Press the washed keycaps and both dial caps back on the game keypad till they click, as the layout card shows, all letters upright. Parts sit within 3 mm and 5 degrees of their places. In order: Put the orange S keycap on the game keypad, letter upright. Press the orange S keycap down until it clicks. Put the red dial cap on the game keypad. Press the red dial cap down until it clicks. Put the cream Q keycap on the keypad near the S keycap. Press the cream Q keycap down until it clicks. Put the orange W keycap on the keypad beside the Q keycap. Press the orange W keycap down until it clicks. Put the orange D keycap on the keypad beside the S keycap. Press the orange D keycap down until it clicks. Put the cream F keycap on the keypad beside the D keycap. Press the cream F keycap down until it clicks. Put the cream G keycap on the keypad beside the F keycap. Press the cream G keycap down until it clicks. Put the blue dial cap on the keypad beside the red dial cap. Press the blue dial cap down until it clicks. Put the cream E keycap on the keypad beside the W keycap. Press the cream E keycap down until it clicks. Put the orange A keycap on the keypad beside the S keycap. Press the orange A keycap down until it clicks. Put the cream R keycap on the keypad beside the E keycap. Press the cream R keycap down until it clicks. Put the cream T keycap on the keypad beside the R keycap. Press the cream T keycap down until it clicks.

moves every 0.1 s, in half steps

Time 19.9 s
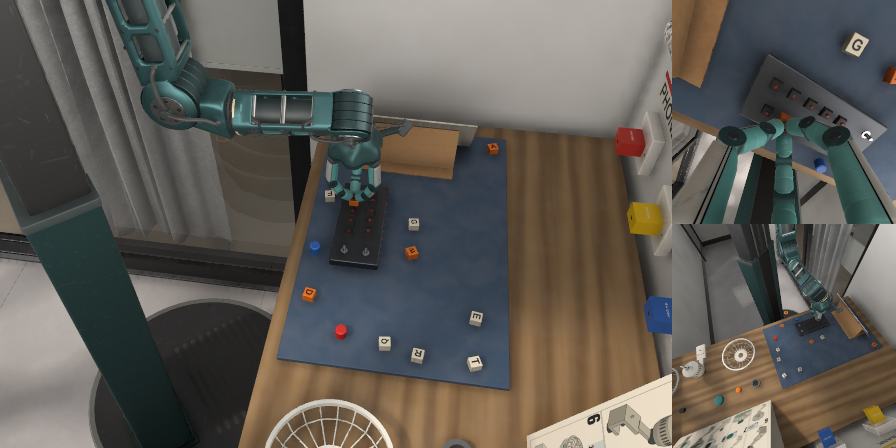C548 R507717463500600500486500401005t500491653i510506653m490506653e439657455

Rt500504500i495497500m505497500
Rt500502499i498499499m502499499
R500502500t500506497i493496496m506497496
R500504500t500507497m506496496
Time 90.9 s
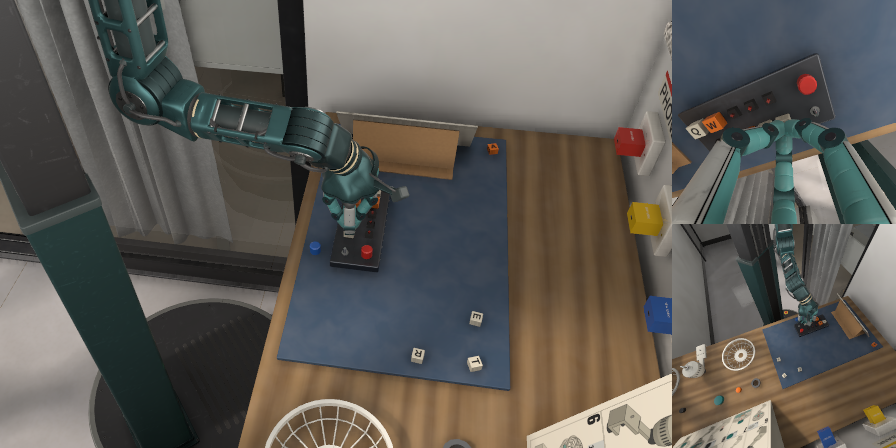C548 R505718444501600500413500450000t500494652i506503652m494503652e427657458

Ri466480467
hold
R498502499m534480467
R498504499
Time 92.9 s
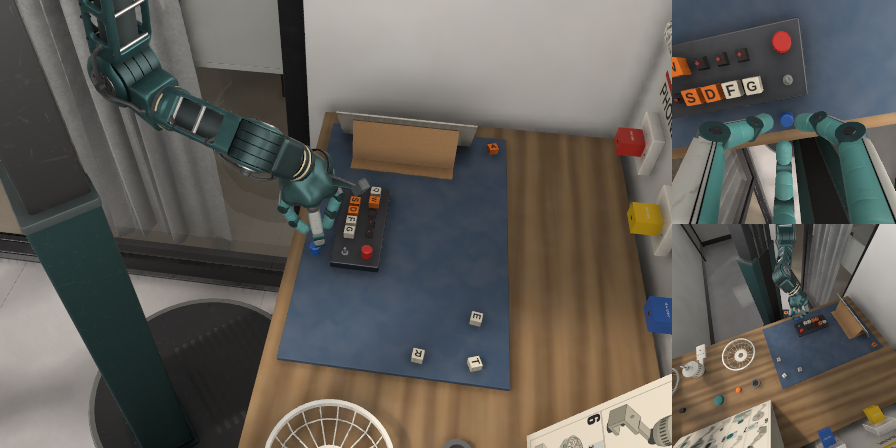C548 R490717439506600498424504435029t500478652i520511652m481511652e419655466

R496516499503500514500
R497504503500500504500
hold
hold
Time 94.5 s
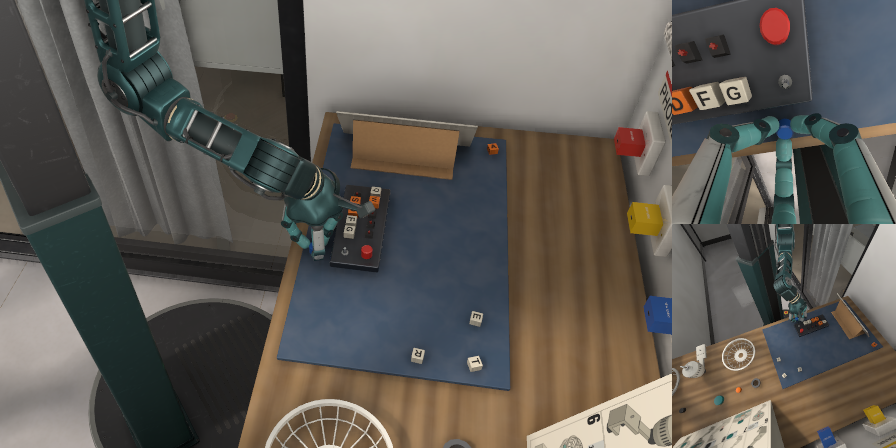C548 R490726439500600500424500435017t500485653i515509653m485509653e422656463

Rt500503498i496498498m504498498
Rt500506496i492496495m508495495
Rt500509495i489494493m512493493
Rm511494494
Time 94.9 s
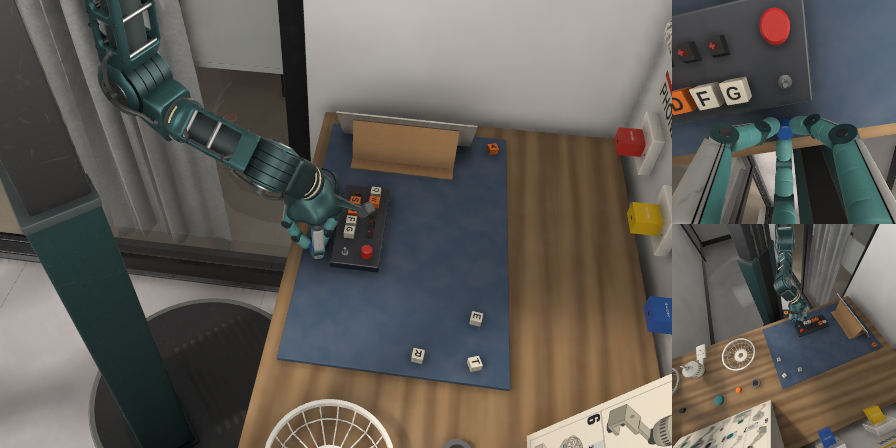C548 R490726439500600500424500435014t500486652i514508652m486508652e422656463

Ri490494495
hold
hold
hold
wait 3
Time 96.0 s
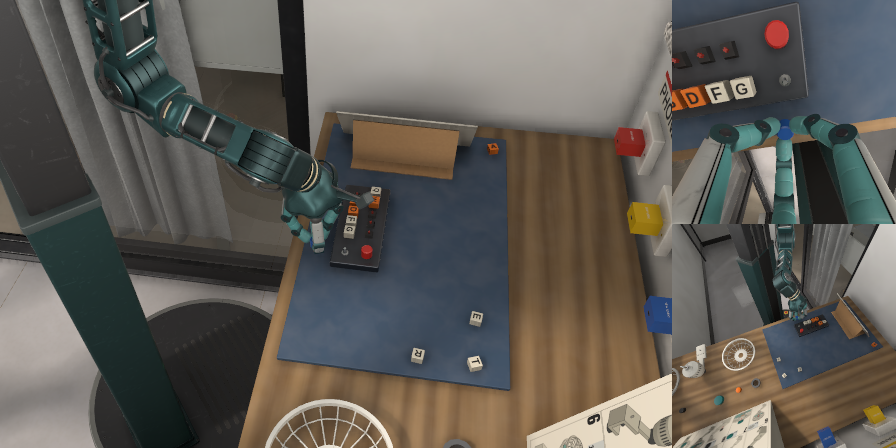C548 R490720438508600498424504435014t500486652i514508652m486508652e419655466

R537450488488500463500
R559468480495498481500
R561492481505498515500
R544510487514500542500
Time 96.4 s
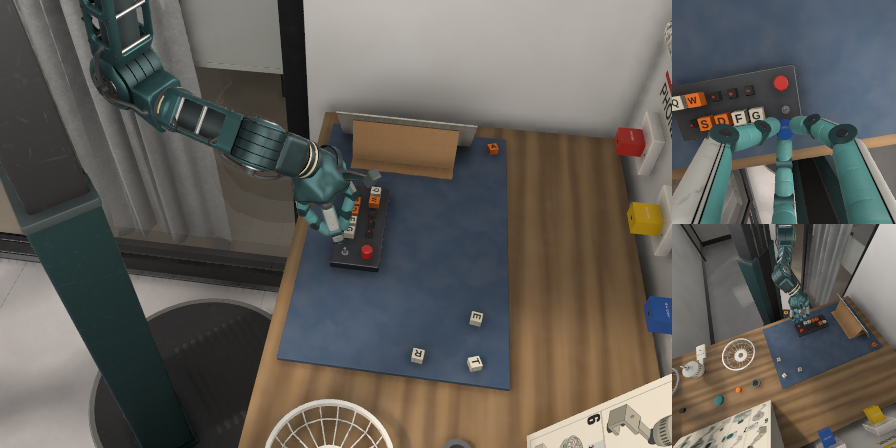C548 R500712435519598494426510434014t500486652i514508652m486508652e421656464

R524518492513500539500
R508520497507500522500
R497512501
R495502502499500502500
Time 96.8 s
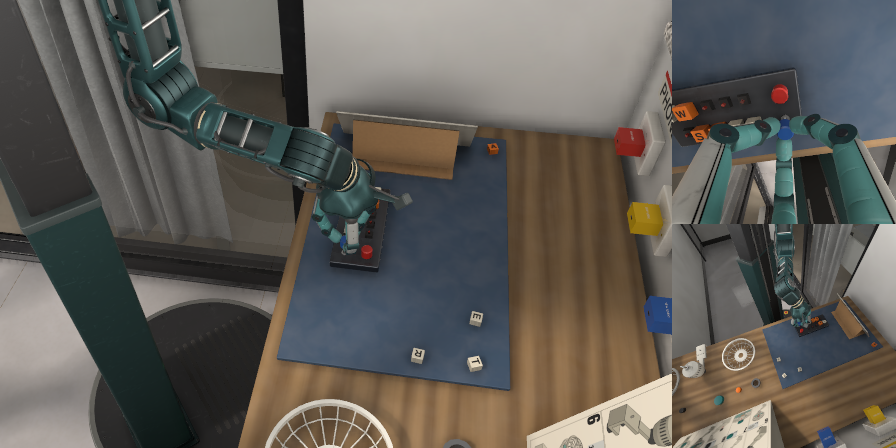C548 R503716434500600500425500434014t500486652i514508652m486508652e432657456

R497500501
hold
hold
hold
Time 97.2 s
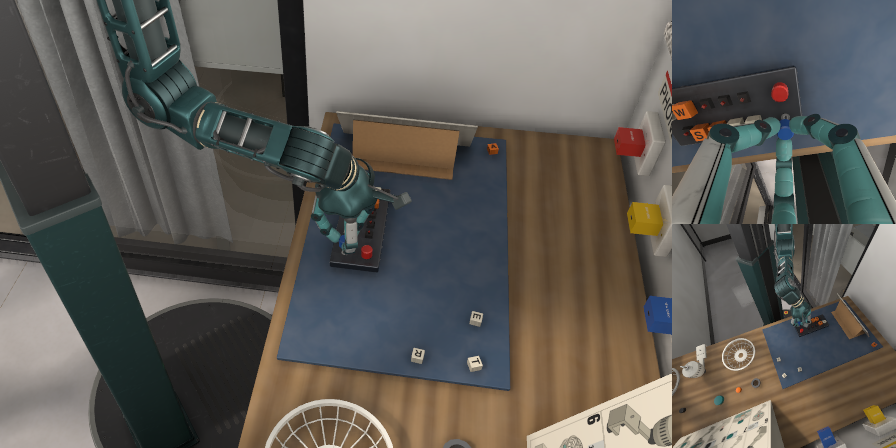C548 R503716434500600500425499434014t500486652i514508652m486508652e433657456

R500500500
hold
R500502500
hold
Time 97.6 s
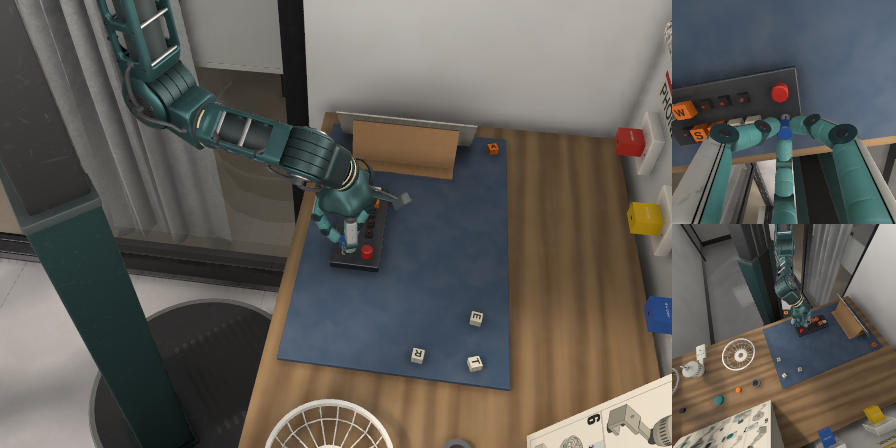C548 R503716434500600500425500434014t500486652i514508652m486508652e433657456

Rt500507497
hold
R500502500
R500508500
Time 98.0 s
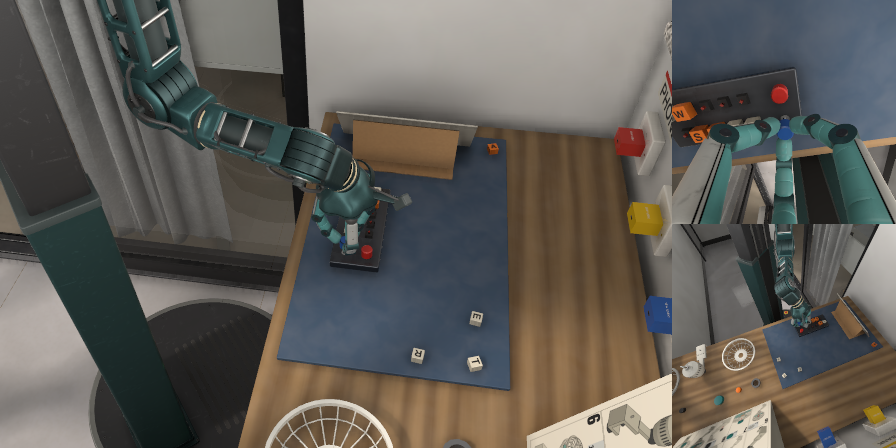C548 R503716434500600500425500434014t500486652i514508652m486508652e433657456

R500514500
R500516500
R500514500
R500508500
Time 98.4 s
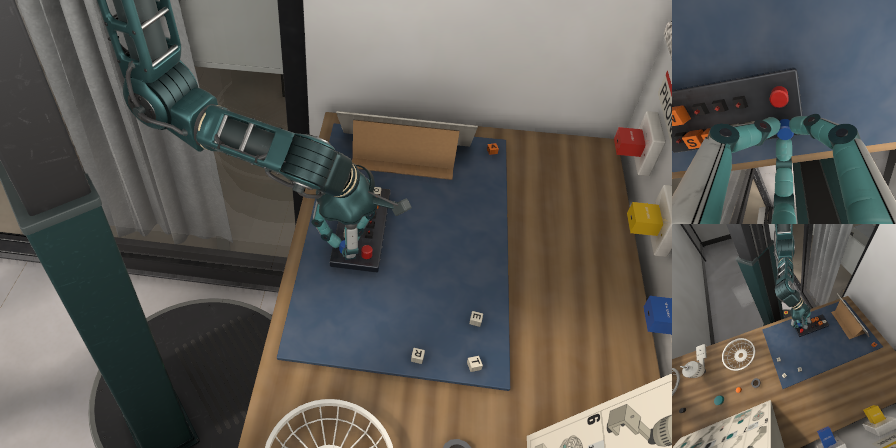C548 R503720434500600500425500434014t500486652i514508652m486508652e433657456

R500504500t500503498i495497497m506497497
R500502500t500499500i499500500m501500500
Ri501500500m499500500
Rt500499500i501501500m499501500
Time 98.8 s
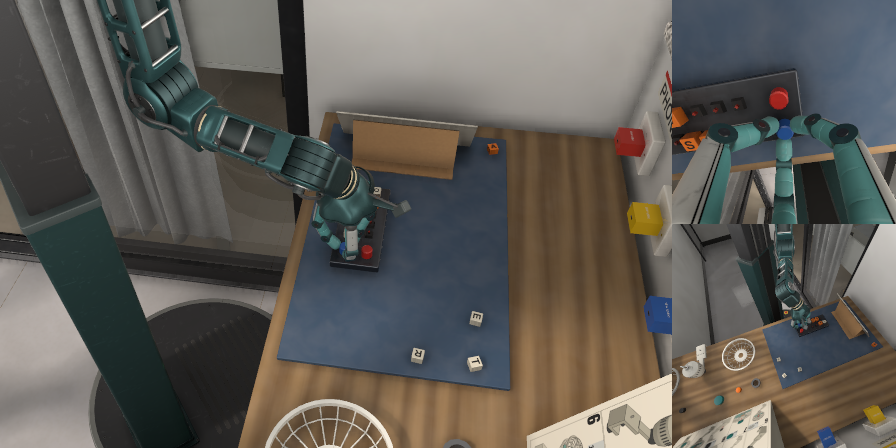C548 R503720434500600500425500434016t500485652i514508652m485508652e433657456

R500498500t500498500i502501500m498501500
R500494500t500497500i502501500m498501500
R498488499t500494500i504502500m496503500
R498480499m497502500
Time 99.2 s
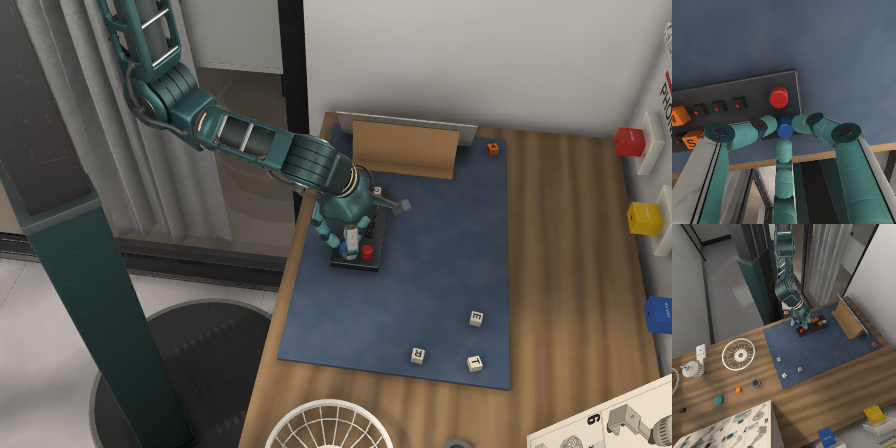C548 R503719434500600500425500434021t500482652i516510652m483510652e433657456

R498482499
hold
R500498500
hold
Rt500499500
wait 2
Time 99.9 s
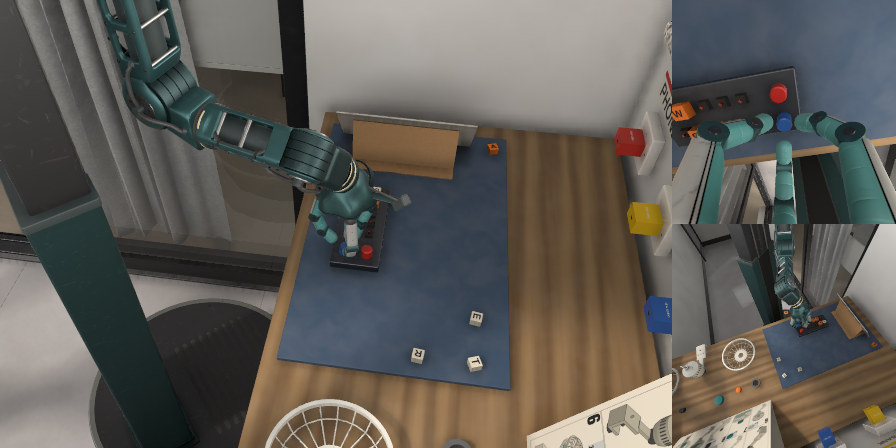C548 R503717434500600500425500434029t500477652i519511652m481511652e433657456

hold
R500498500
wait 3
Rt500504500i496498500m504497500
hold
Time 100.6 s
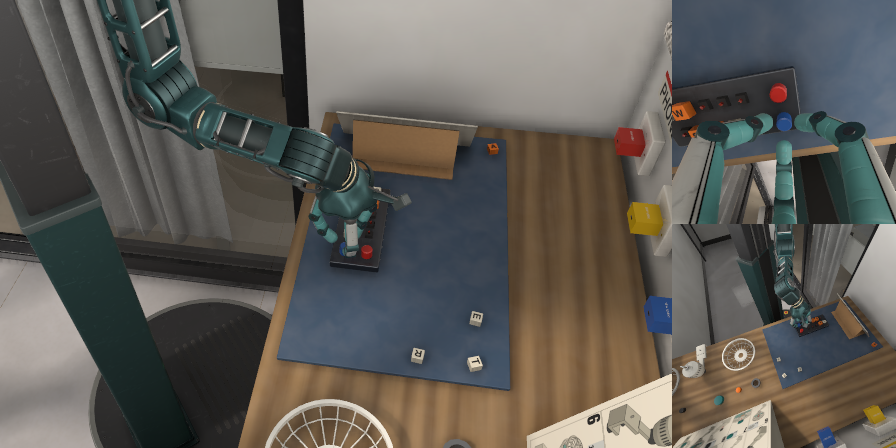C548 R503716434500600500425500434028t500478652i519511652m481511653e433657456

Rt500504500i496498500m504497500
Rt500504500i496498500m505497500
Rt500504500i496498500m505497500
Rt500504500i496498500m505497500
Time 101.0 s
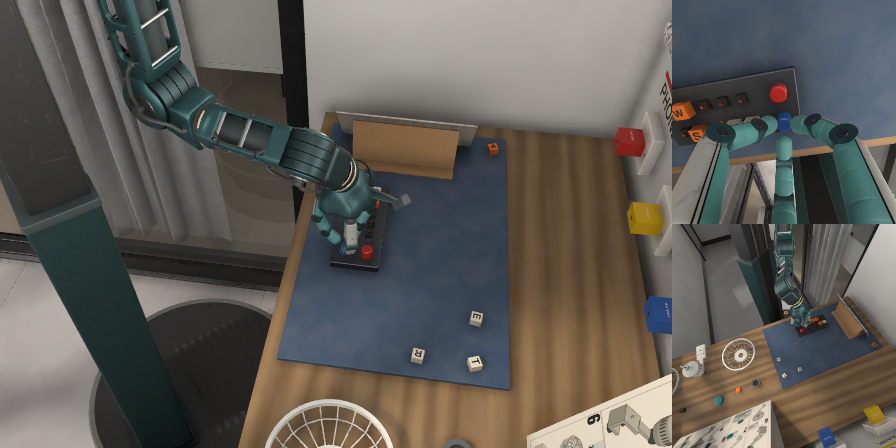C548 R503716434500600500425500434016t500483652i514508652m487508653e433657456

Rt500504501i496497500m505497500
Rt500504501i496497500m505497500
Rt500505500i496497500m505497500
Rt500506500i495497500m505497500
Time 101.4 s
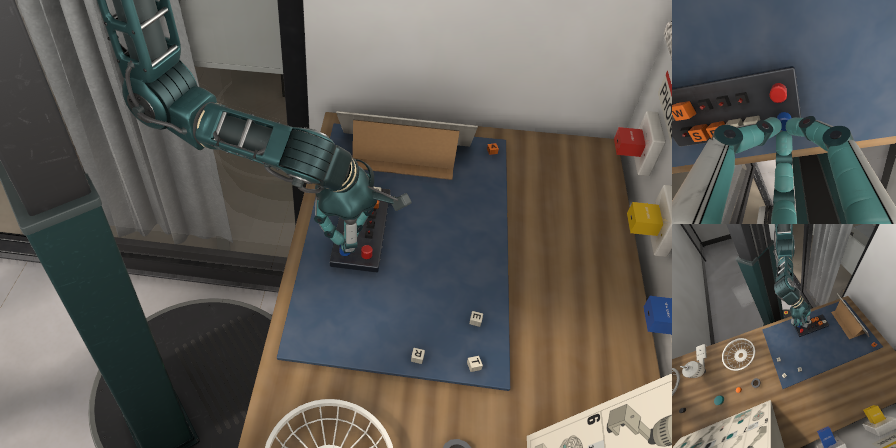C548 R503716434500600500425500434005t500488653i509505653m492504653e433657456

Rt500506500i495497500
Rt500506500i495497500m503498499
R500502500t500504498i495497497m506496497
R500506500t500505497i493496496m507496496
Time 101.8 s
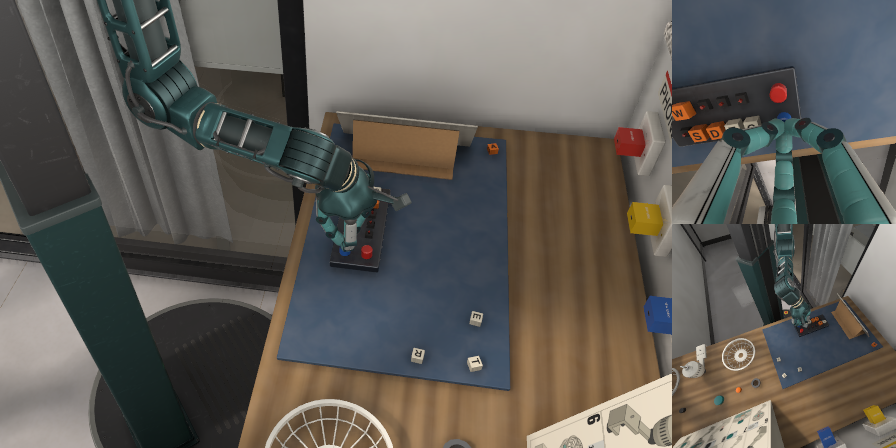C548 R503716434500600500425500434000t500492654i507504654m493504654e433657456

R497510501m506496496
R496516500t500506497m507496496
R495520502
R492526503i493496497
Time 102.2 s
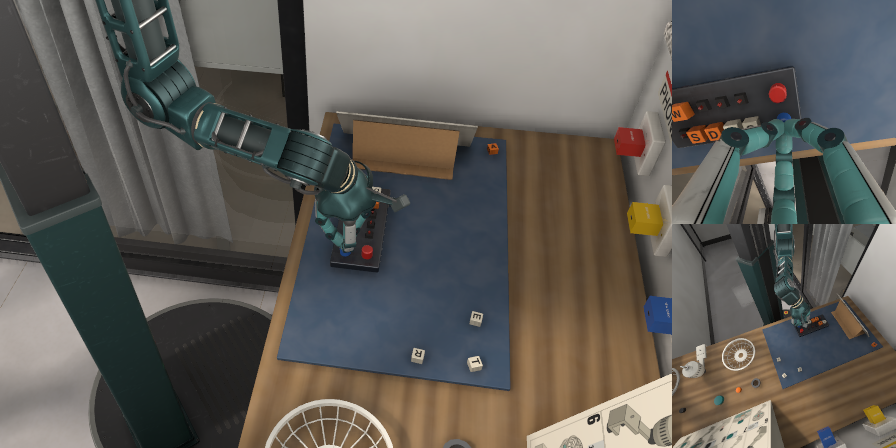C548 R502717434501600499425500434000t500492653i507504653m494503653e432657456

R492528503
R495526502501500503500t500510495i488493493m512493493
Rt500521487i475485481m525485481
Rt500528481i467481471m535480470
Rt500524485i471483477m531482476
R495516502t500520488i476486483m526485482
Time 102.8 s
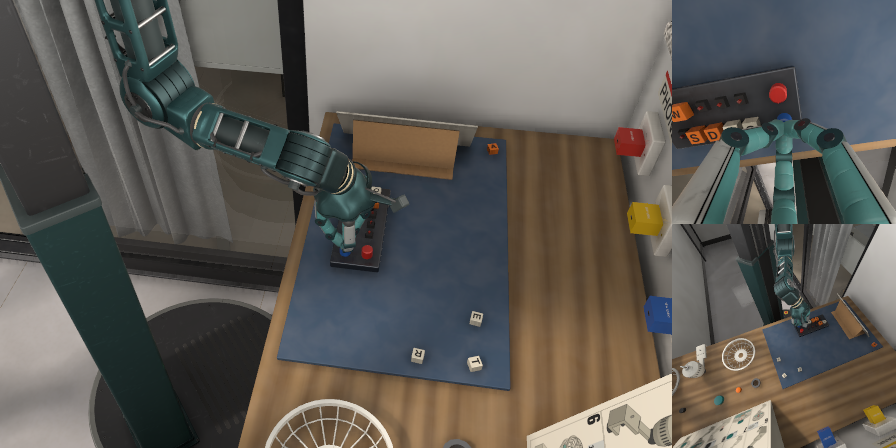C548 R502718434501600500425501434000t500493653i505503652m495503652e432657456

R500502500t500516491i481489487m521488487
R505474498498502489500t500513493i484491489m518490489
R512440492489504462500t500502497i495497495m505497495
R525420484481510437500t500489499i509505499m491505498
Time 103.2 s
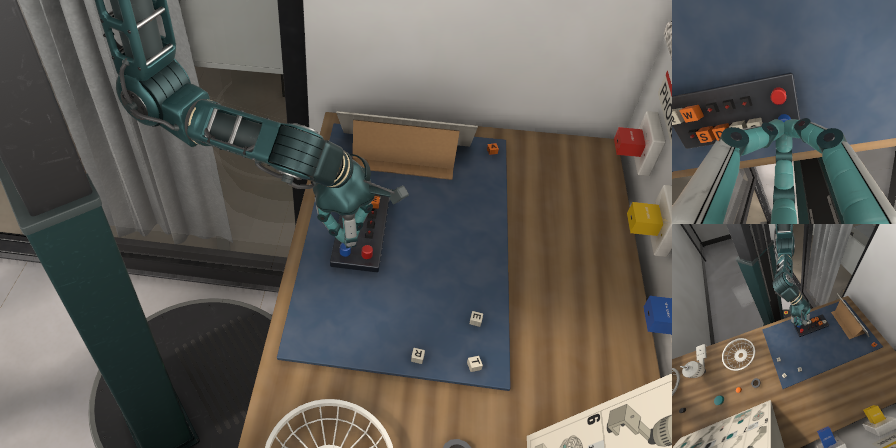C548 R505712433513599496424508435000t500492653i506504653m495503653e427657459

R542420473477516420500t500485500i513508500m486508499
R560426461481520426500
R577432450489522444500
R593438443500522468500
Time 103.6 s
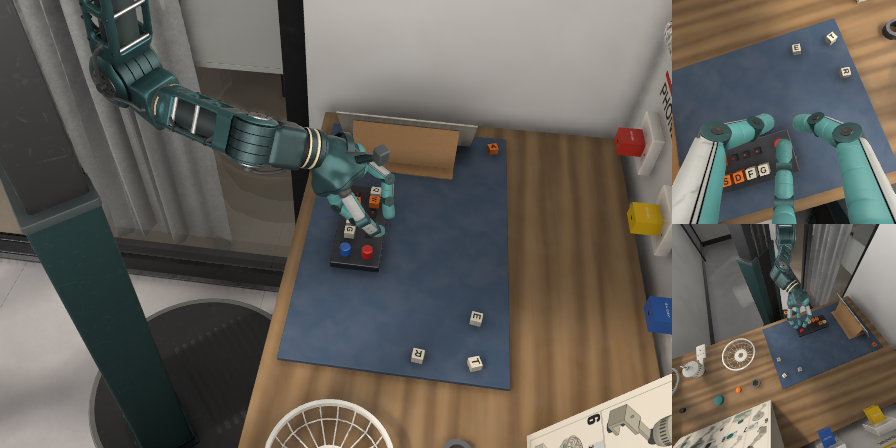C548 R515696426554582481427535441025t500478653i518510652m483510652e419655466

R597440443506522483500
R594440444511520494500
R592442445513520501500
R590448449519518518500
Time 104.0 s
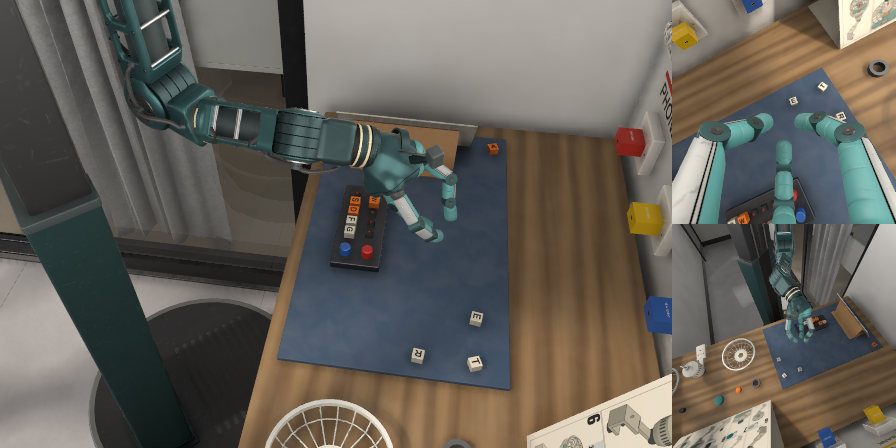C548 R538682412558578476422546457028t500477653i519511653m481511652e436657454

R586458454527516542500
R577468457533516560500
R561480464533514564500
R542488473528512560500
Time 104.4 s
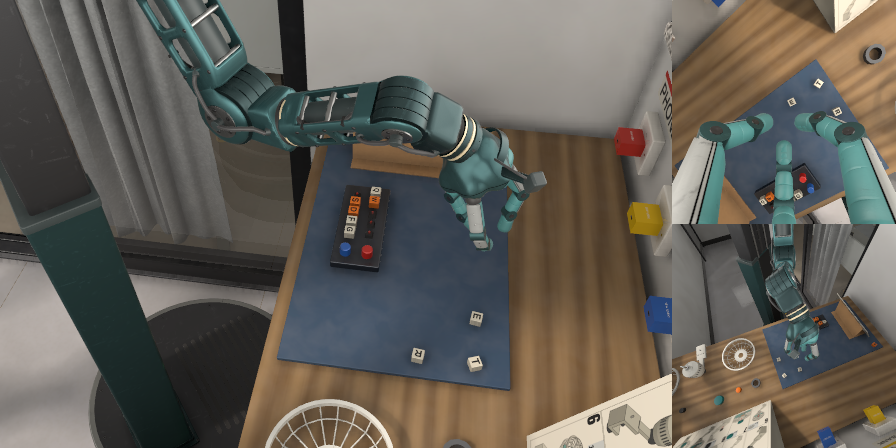C548 R553676403522597491405519475029t500477653i519511653m481511652e469645435

R522492487518506543500
R507496498510502523500
R499500502505500510500
hold
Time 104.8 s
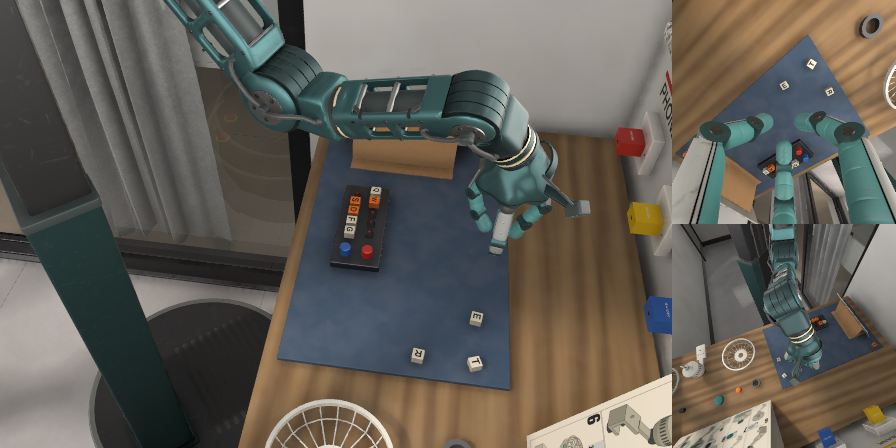C548 R555675402499600500402500479029t500477653i519511653m481511652e483635429

hold
hold
hold
hold
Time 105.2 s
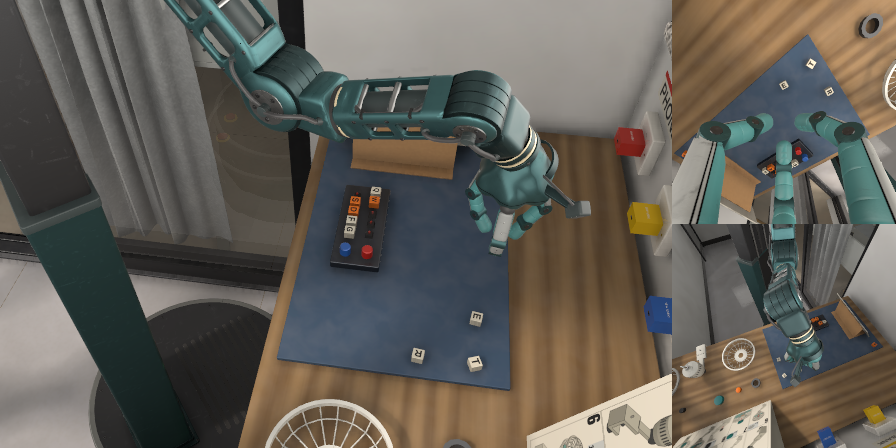C548 R556675402499600500402499478029t500477653i519511653m481511652e483635429

R498504499
R500512500e497516501
R500526500e499530502
R500536500e499540502
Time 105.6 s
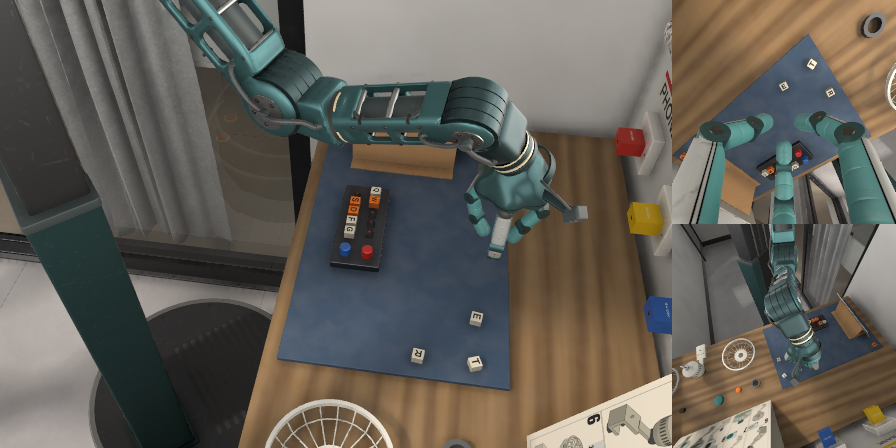C548 R555678402500600500402500478029t500477653i519511653m481511652e482638429

R500546500e497544501
R500556500e497546501
R500552500e497546501
R500548500e497546501
